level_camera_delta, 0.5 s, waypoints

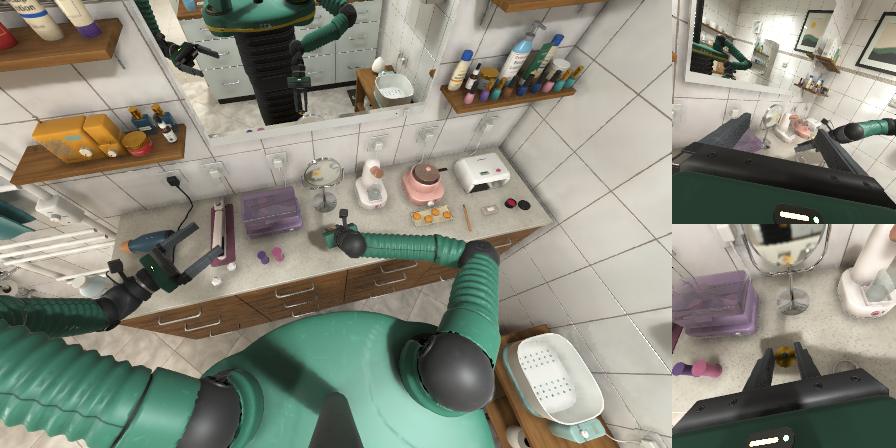R -12 849 449, -25 77 59, 92 0 39, 34. L -352 617 299, 65 7 76, 76 -13 -64, 110. Base. Camera 1858, 0 87 49, 100 0 0

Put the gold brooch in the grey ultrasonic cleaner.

R505396464501503500492 L500500500500500500500 B500500500
